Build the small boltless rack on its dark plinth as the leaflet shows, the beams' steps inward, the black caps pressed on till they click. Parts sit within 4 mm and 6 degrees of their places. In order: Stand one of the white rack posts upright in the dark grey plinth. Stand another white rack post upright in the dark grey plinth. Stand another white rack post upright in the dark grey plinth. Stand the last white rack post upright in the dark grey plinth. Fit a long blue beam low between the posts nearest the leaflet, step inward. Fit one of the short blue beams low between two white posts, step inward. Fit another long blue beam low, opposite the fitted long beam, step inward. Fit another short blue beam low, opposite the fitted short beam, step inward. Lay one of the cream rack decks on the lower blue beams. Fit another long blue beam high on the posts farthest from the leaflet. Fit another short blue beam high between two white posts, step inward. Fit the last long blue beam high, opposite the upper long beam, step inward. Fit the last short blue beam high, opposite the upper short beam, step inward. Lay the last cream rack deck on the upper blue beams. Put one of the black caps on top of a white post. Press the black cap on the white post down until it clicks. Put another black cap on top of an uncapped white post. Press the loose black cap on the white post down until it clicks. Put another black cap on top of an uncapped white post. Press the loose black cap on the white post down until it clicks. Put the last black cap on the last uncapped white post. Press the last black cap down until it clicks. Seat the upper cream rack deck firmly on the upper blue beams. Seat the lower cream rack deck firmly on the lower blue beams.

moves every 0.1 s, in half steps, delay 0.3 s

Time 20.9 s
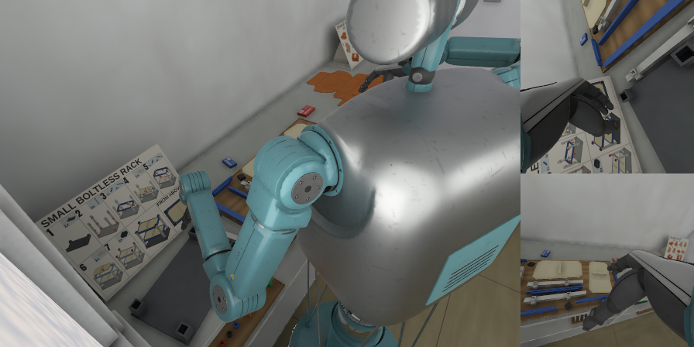C540 R588617482461592490470498595096t515488623i521606624m504606625e680574431 L436674401456587479490472404023t515472624i521434625m504434626e480644327

L562540522504518468500
L559536514503516466500
L555532508505516465500
L546522492505512465500
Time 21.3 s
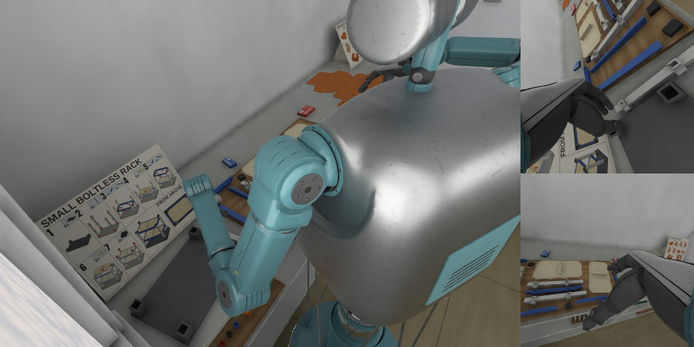C540 R588617482461592490470498595096t515488623i521606624m504606625e680574431 L452684408477596487469480407023t515472624i521434625m504434626e482645330

L537510479503510466500
L527506479502508469500
L518510487502504472500
L511514495501502477500
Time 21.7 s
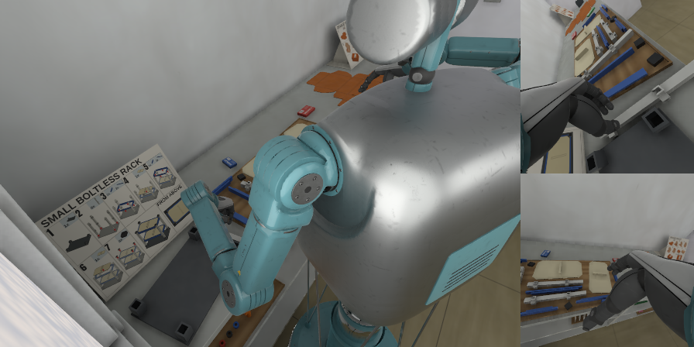C540 R588617482461592490470498595096t515488623i521606624m504606625e680574431 L461687407498600491458491410023t515472624i521434625m504434626e483646329

L507512500501502484500
hold
L503504500500500497500
L500502500
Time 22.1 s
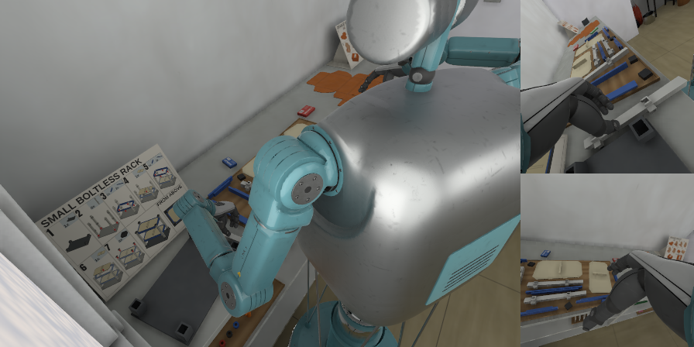C540 R588617482461592490470498595096t515488623i521606624m504606625e680574431 L465690405514599492455499411023t515472624i521434625m504434626e483645330

hold
hold
hold
L500516500
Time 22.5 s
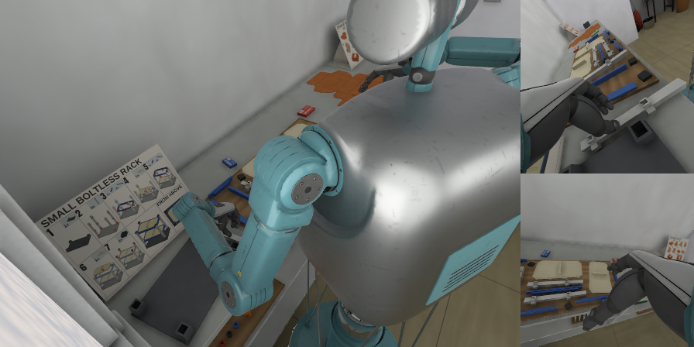C540 R588617482461592490470498595096t515488623i521606624m504606625e680574431 L465690405515599492455500411023t515472624i521434625m504434626e483645330

L500534500
L500542500
L500538500e510504510
L500530500
L500522500
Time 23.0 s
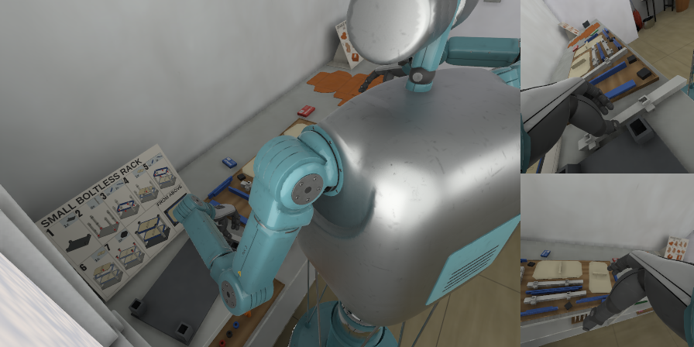C540 R588617482461592490470498595096t515488623i521606624m504606625e680574431 L465695405515598492455500411023t515472624i521434625m504434626e483646331

L500512500
L500506500
hold
hold
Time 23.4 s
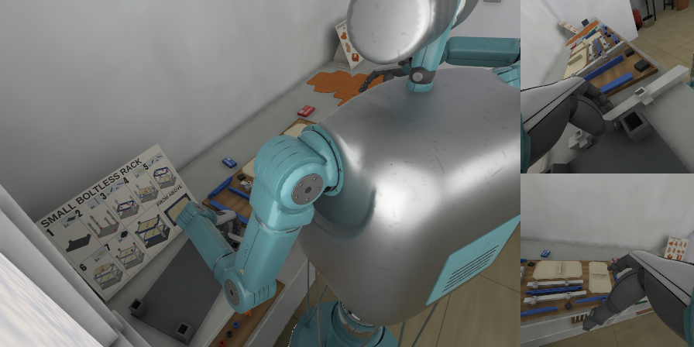C540 R588617482461592490470498595096t515488623i521606624m504606625e680574431 L465700405515599492455500411023t515472624i521434625m504434626e485646332

hold
L500506497
L500508497
L500508497499502498500
Lt499501500
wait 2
Lt499500500i500505500m500505499
